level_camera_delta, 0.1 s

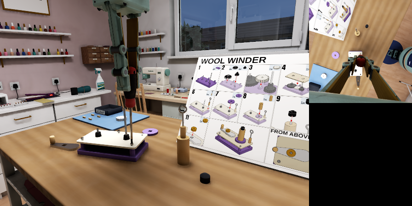R -67 51 499, 0 100 0, -45 0 -89, 31. Base. Camera 270, -1 22 98, 100 4 0

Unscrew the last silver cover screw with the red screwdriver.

R500502502500458500470 B500500500
